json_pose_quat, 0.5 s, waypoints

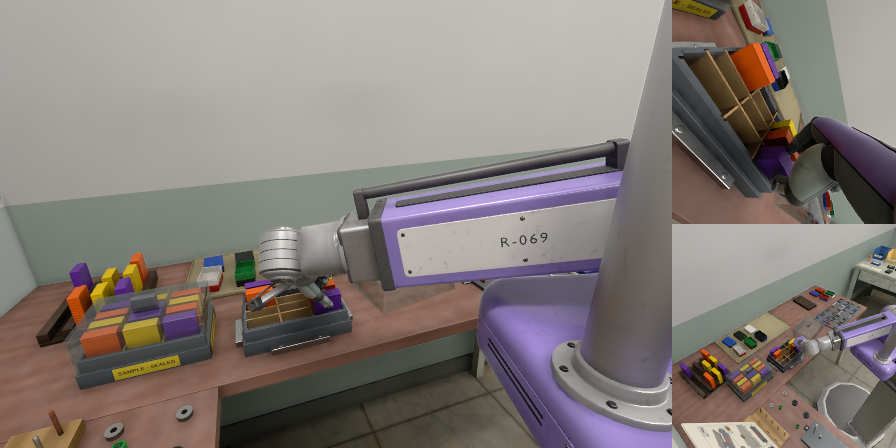R 315 434 84, 23 -46 -86, 95 28 10, 3, tips 15 33 122, 15 70 123, 7 32 70, -8 28 65, -17 31 57. Base. Camera -254 394 441, 95 2 -33, 0 -100 -5
{"arm": {"position": [0.315, 0.434, 0.084], "rotation": [0.238, 0.588, 0.765, -0.115], "gripper": 0.003, "thumb": [0.015, 0.033, 0.122], "index": [0.015, 0.070, 0.123], "middle": [0.007, 0.032, 0.070], "ring": [-0.008, 0.028, 0.065], "little": [-0.017, 0.031, 0.057]}, "base": [0.000, 0.000, 0.000]}

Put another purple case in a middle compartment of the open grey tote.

{"arm": {"position": [0.313, 0.434, 0.083], "gripper": 0.013, "thumb": [0.015, 0.024, 0.122], "index": [0.015, 0.073, 0.123], "middle": [0.007, 0.033, 0.076], "ring": [-0.009, 0.030, 0.073], "little": [-0.017, 0.031, 0.062]}}
